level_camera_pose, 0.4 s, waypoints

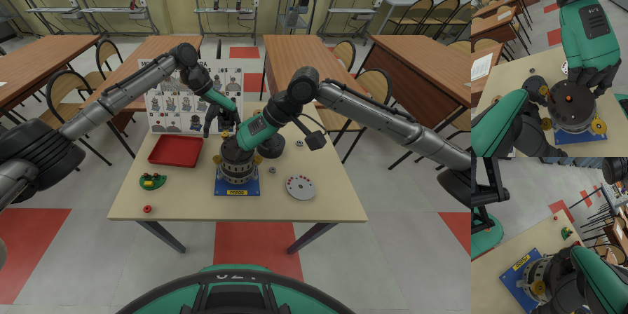R 52 367 298, 13 97 22, -96 18 -23, 59, tips 14 -3 125, 15 98 125, 6 44 75, -10 40 66, -21 39 60. L -41 364 386, -10 95 -30, -95 -19 -27, 59, tips 15 3 125, 14 -98 124, 7 -43 74, -10 -40 66, -22 -39 60. Base. Head 0 48. Camera 1366, 0 78 63, 100 0 0
R513592324513597522404518477059t500500500i500500500m500500500r500500500l500500500 L490591347490595470405481473059t500500500i500500500m500500500r500500500l500500500 B500500500 E500500

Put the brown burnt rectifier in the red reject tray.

R513587325514595530404520480057i497496500 L490587346489592463405479477056t501501500i505505502
